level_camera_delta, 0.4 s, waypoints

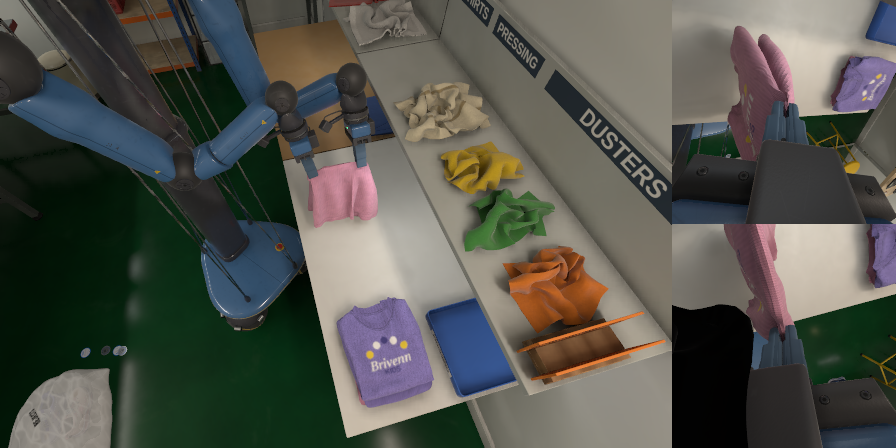R -89 700 589, 23 95 -19, 22 -24 -95, 5. L 49 704 627, 12 93 -35, 23 -37 -90, 4. Base. Camera 1002, -3 86 51, 100 3 0

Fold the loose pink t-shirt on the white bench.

R500498500500500500495 L500500499500500500501 B500500500
